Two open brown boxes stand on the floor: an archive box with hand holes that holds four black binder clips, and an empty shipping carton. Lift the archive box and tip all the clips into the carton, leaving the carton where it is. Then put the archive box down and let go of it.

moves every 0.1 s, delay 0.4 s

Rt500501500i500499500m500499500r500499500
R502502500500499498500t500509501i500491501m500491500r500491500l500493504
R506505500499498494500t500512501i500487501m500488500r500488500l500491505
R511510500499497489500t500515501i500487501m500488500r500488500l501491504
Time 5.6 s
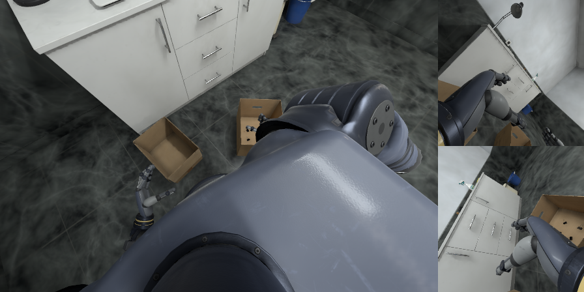C569 R544651343428499569566527570096t515488623i521606624m504606625r487607622l472604602e611589281 L448636272570492571570524433096t515512623i521394624m504394625r487393622l472396602e451611156

R516513501499495485500t500513500i500488500m500488500r500488500l501490504
R518515501498494483500t500512500i500489500m500488500r500488500l500492502
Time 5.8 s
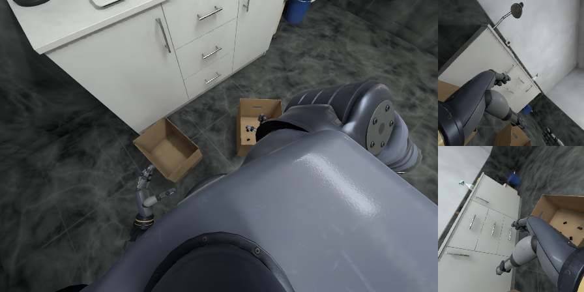C569 R544651343428500569566527570096t515489623i521604625m504605625r487606622l472604602e611589281 L448636272570492571570524433096t515512623i521394624m504394625r487393622l472396602e451611156

R518515501498494482500t500513500i500490500m500488500r500488500l500487501
R518515500498494482500t500511500i500489500m500488500r500488500l500488500
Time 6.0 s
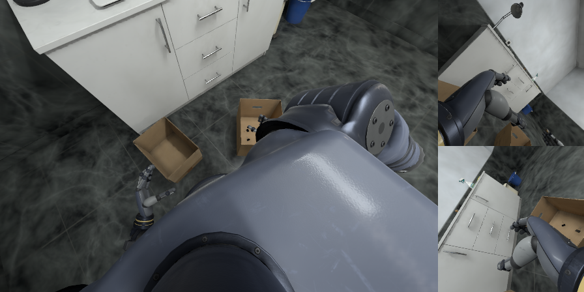C569 R546653343427504568567524571082t515498624i521594625m504596625r488596622l472597606e612588281 L448636272570492571570524433096t515512623i521394624m504394625r487393622l472396602e451611156

R518515500498494482500t500505500i500498500m500499500r500495500l500495500
R517515500498494482500t501518497i500490499m500496499r500496500l500496500
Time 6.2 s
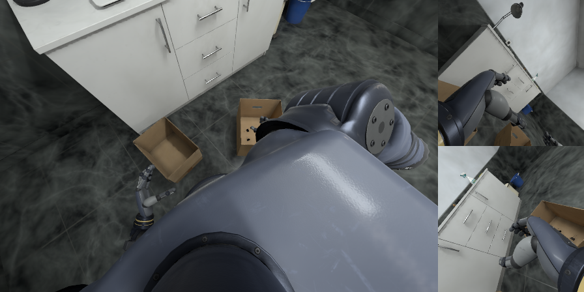C569 R550656343425514565566516573066t515507624i521586626m504589625r488589622l473591608e613586283 L448636272570492571570524433096t515512623i521394624m504394625r487393622l472396602e451611156

R517515501498494482500t500501500i500497500m500499500r500498500l500498500
R517514500498494482500t501514497i500489498m500492499
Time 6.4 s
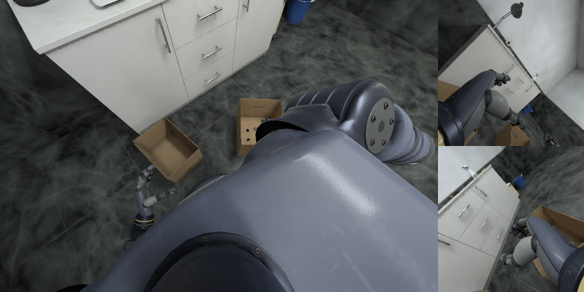C569 R553660343425525561564509576051t515514625i521580626m504581625r488581622l473582609e614584285 L448636272570492571570524433096t515512623i521394624m504394625r487393622l472396602e451611156

R517514500498495482500t499493501i500502500m500497500
R517514500498495482500
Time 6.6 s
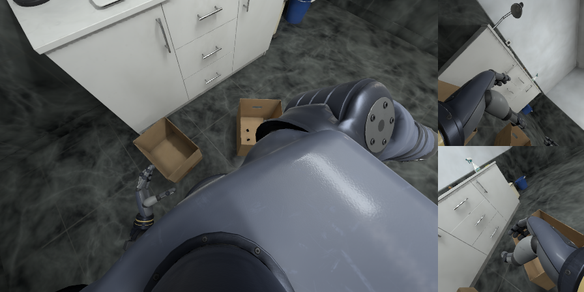C569 R557663343426535557561502579044t515518624i521577626m504579625r488577622l472579609e615582287 L448636272570492571570524433096t515512623i521394624m504394625r487393622l472396602e451611156

R517514501498494481500
R517514501498494481500e500495512
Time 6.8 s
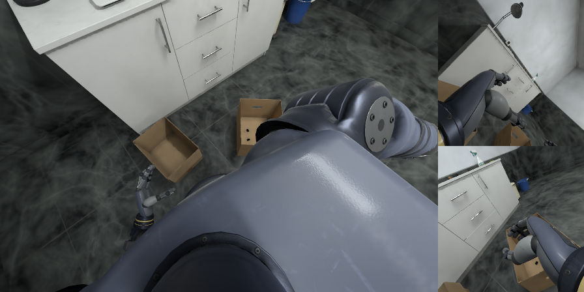C569 R561667343429546553557495582034t515525624i521572625m504576625r488575622l473577609e615580288 L448636272570493571570524433096t515512623i521394624m504394625r487393622l472396602e451611156

R516514500498494482500e500496510
R516514501498494482500
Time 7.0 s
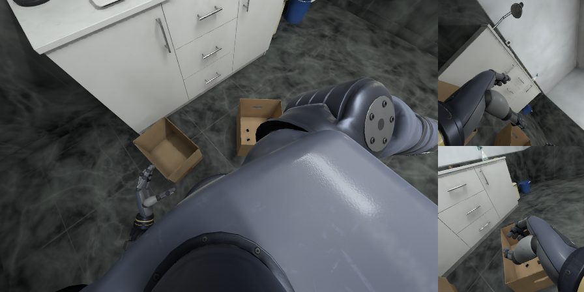C569 R565670342434556550553489584031t515525624i521571625m504573625r488575622l472577609e616578290 L448636272570493571570524433096t515512623i521394624m504394625r487393622l472396602e451611156

R516514500498494482500
R516514500498494482500
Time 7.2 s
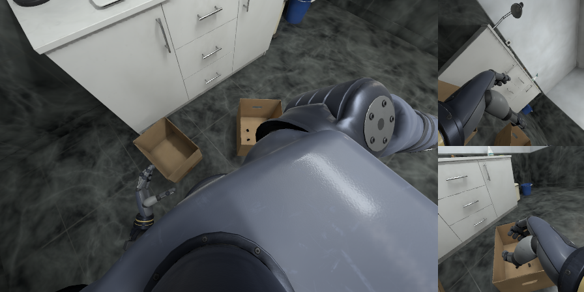C569 R569674342440565546547483586038t514520624i521574625m504574625r488575622l472577609e616577291 L448636272570493571570524433096t515512623i521394624m504394625r487393622l472396602e451611156

R516515501498494482500
R515516501498494482500
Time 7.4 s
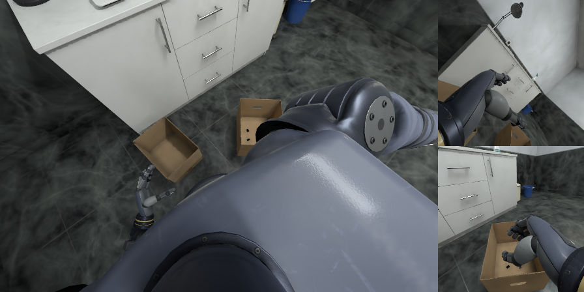C569 R573677342447573542541478589039t514520624i521574625m504574625r488575622l472577609e616576294 L448636272570493571570524433096t515512623i521394624m504394625r487393622l472396602e451611156

R515517500498494482500
R516518499498495482500
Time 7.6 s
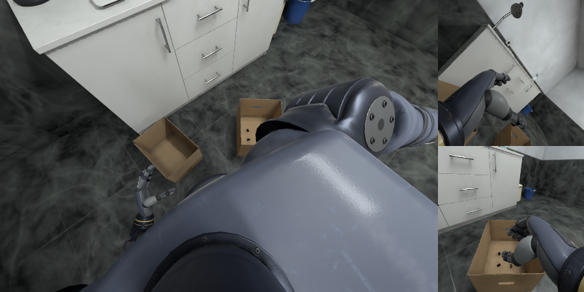C569 R576680342456581539533474591039t514520624i521574625m504574625r488575622l472577609e616576294 L448635272570493571570524433096t515512623i521394624m504394625r487393622l472396602e451611156

R516519500498494482500
R515521500498494482500
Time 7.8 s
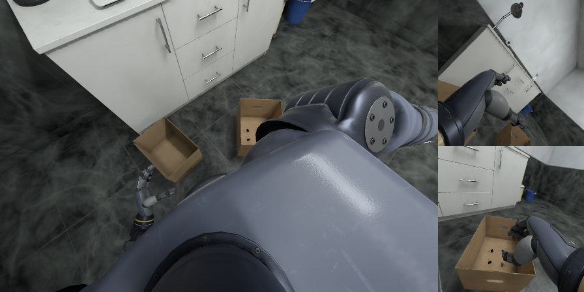C569 R580684342465586536525472592039t514520624i521574625m504574625r488575622l472577609e616576295 L448635272570493571570524433096t515512623i521394624m504394625r487393622l472396602e451611156

R515523500498494482500
R513521500498495484500
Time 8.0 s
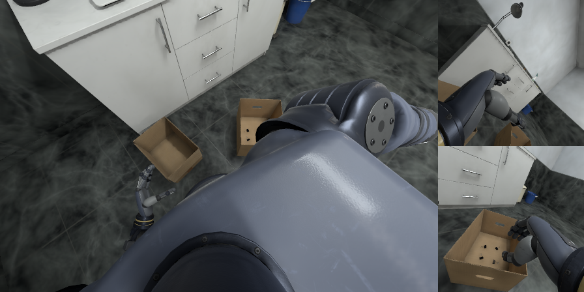C569 R584688342475591534517470594039t514520624i521574625m504574625r488575622l472577609e615577295 L448635272570493571570524433096t515512623i521394624m504394625r487393622l472396602e451611156

R510517500499496488500
R507510500499498493500
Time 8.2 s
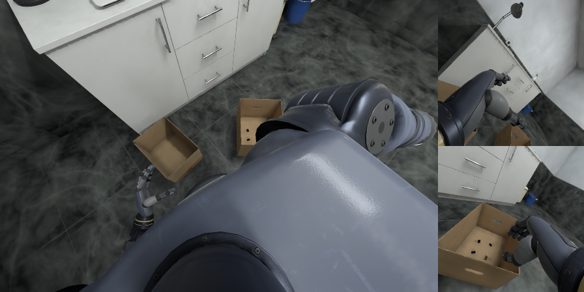C569 R588692342486594531509470595039t514520624i521574625m504574625r488575622l472577609e615579295 L448635272570493571570524433096t515512623i521394624m504394625r487393622l472396602e451611156

R503504500
R500501500500500499500
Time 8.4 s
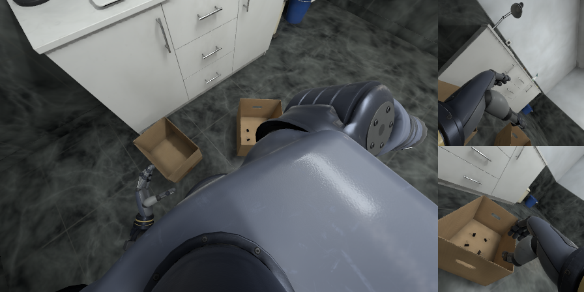C569 R591698342497595530501470595039t514520624i521574625m504574625r488575622l472577609e613583294 L448635272570493571570524433096t515512623i521394624m504394625r487393622l472396602e451611156

hold
hold
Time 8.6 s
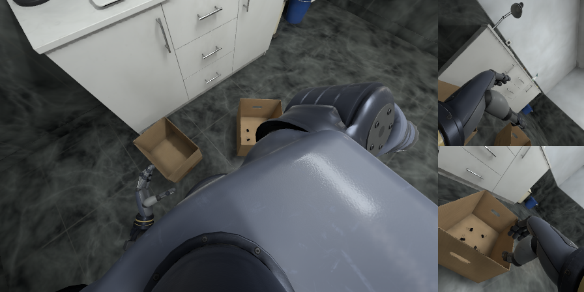C569 R593701342504596529496471596039t514520624i521574625m504574625r488575622l472577609e612586293 L448635272570493571570524433096t515512623i521394624m504394625r487393622l472396602e451611156

R500502500 L500502500
R500509500e500508502 L500509500e500509500
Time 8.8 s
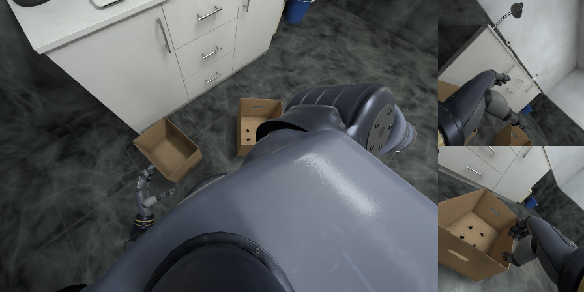C569 R594701342505596529496471596039t514520624i521574625m504574625r488575622l472577609e611586293 L448635272570493571570524433096t515512623i521394624m504394625r487393622l472396602e451611156

R500517500e500517502 L500518500e500518500
R500523500e499523501 L500524500e500523501
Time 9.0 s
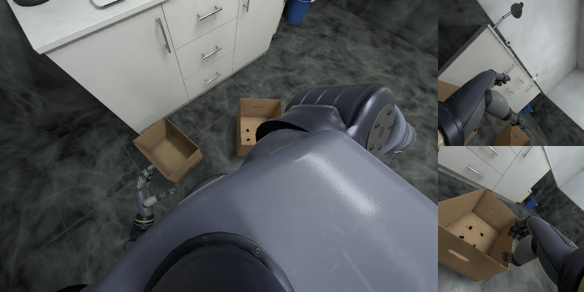C569 R594701342505596529496471596039t514520624i521574625m504574625r488575622l472577609e611587293 L448635272570493571570524433096t515512623i521394624m504394625r487393622l472396602e451611156

R500525500e498525499 L500525500e500523502
R500525500e498525499 L500524500e500522501
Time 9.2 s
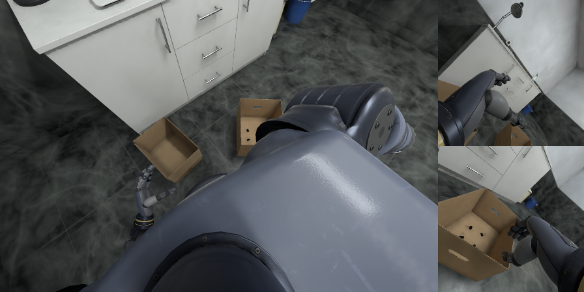C569 R594702342505596529496471596039t514520624i521574625m504574625r488575622l472577609e611587293 L448636272570493571570524433096t515512623i521394624m504394625r487393622l472396602e451611156

R500522500e499522499 L500522500e500522501
R500519500e501519500 L500519500e500520500
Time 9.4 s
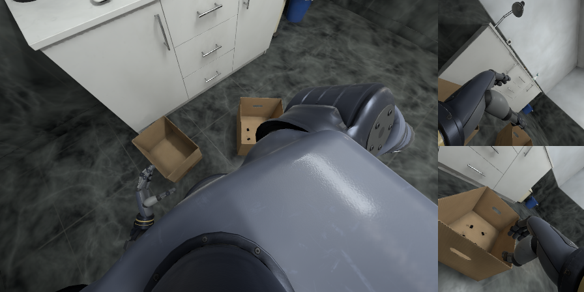C569 R596704345505596529496471596039t514520624i521574625m504574625r488575622l472577609e613588297 L451638276571493571570524433096t515512623i521394624m504394625r487393622l472396602e453612160

R500513500e504514502 L500513500e499518497
hold
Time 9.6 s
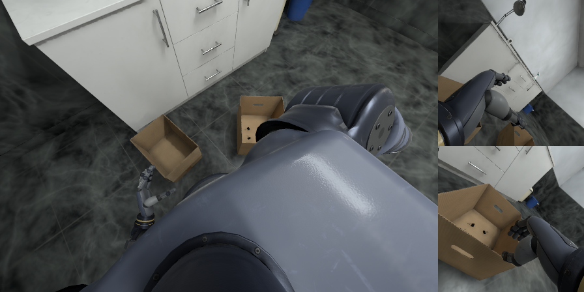C568 R593704341505596529497471596039t514520624i521574625m504574625r488575622l472577609e609587292 L446638273571493570569524432096t515512623i521394624m504394625r487393622l472396602e448611157

hold
R500500500
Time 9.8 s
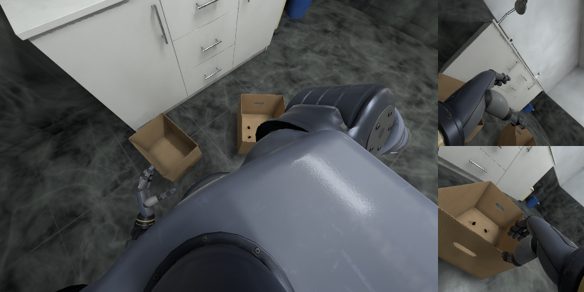C569 R589705341505596529495471596039t514520624i521574625m504574625r488575622l472577609e606589292 L445639269570492571571524434096t515512623i521394624m504394625r487393622l472396602e448613154

L500502500
hold
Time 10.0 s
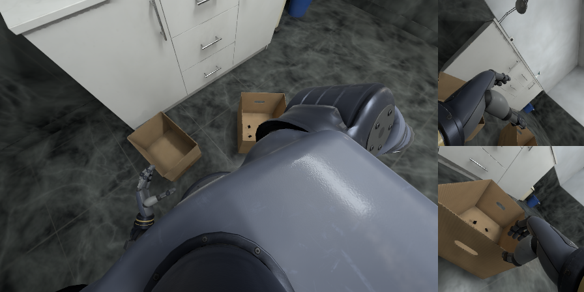C569 R593703342505596529495471596039t514520624i521574625m504574625r488575622l472577609e610587293 L448637270570492571571524434096t515512623i521394624m504394625r487393622l472396602e451612154

R500503500t501505500i500495500m500496500r500495500l500495500
R499513502
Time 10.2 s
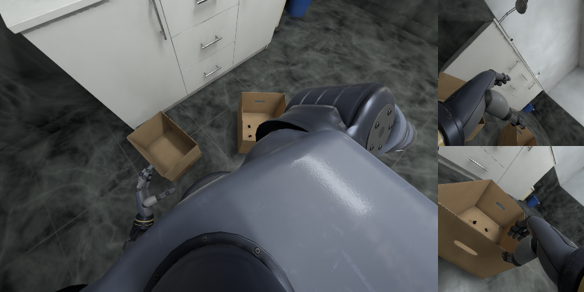C569 R593701342505596529495471596039t514520624i521574625m504574625r488575622l472577609e611586293 L448636270570493571571524434096t515512623i521394624m504394625r487393622l472396602e451611154

R499525503t500505500i500495500m500496500r500495500l500495500
R499535502t500504500i500495500m500496500r500495500l500495500
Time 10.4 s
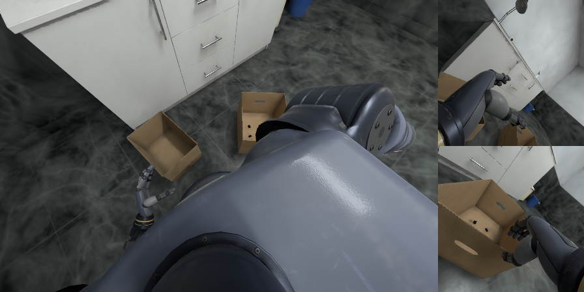C569 R593702342505596529495471596039t514520624i521574625m504574625r488575622l472577609e610587293 L448636270570493571571524434096t515512623i521394624m504394625r487393622l472396602e451612154

R499539500t500504500i500495500m500496500r500495500l500495500
R500535500t500504500i500495500m500496500r500495500l500495500
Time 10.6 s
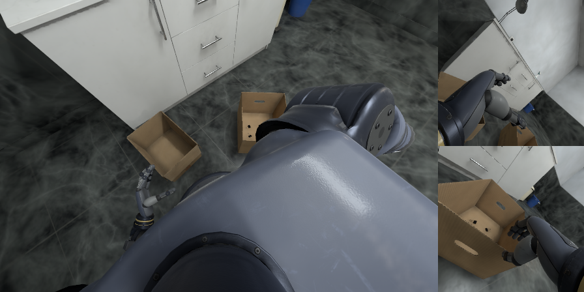C569 R593703342505596529495471596034t515522624i521571625m504572625r488572622l472574609e610587293 L448636270570492571571524434096t515512623i521394624m504394625r487393622l472396602e451612154

R500526500t500504500i500495500m500496500r500495500l500495500
R500516499t500504500i500495500m500496500r500494500l500495500
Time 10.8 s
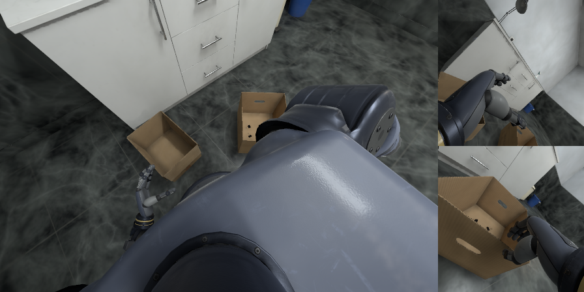C569 R592709343505596529495471596029t515525624i521568625m504569625r488569622l472571609e607592292 L448636270570493571571524434096t515512623i521394624m504394625r487393622l472396602e451612154

R500509499t500504500i500495500m500496500r500494500l500495500
R500504500t500504500i500495500m500496500r500494500l500495500
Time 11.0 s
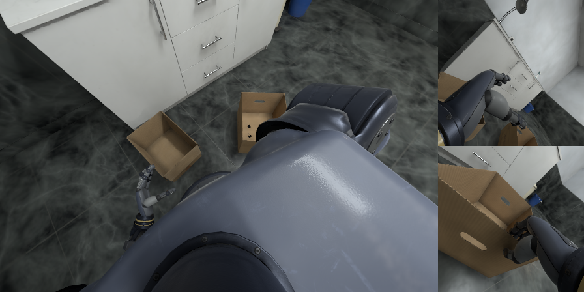C569 R592718343504596529495471596023t515527624i521565625m504566625r488566622l472568609e601600290 L448636270570493571571524434096t515512623i521394624m504394625r487393622l472396602e451612154

Rt500504500i500495500m500496500r500494500l500495500
Rt500504500i500495500m500496500r500494500l500495500
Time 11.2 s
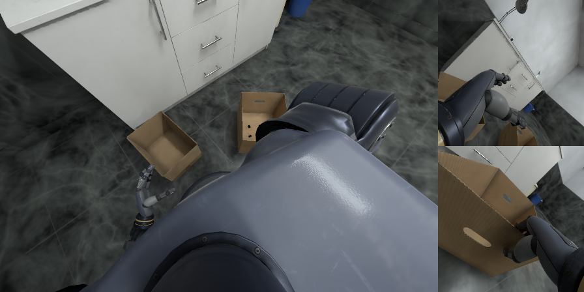C569 R592722342504596529495471596018t515530624i521562625m504564625r488563622l472565609e596606290 L448636270570493571571524434096t515512623i521394624m504394625r487393622l472396602e451612154

Rt499500500i500494500m500496500r500495500l500495500
Rt500499500m500496500l501495500
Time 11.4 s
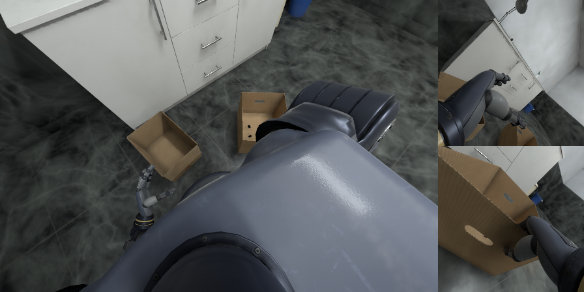C569 R592724342505596529495471596013t515532624i521559625m504561625r488559622l472561609e593608290 L448636270570493571571524434096t515512623i521394624m504394625r487393622l472396602e451612154

Rm500495500
Ri500499499m500495500
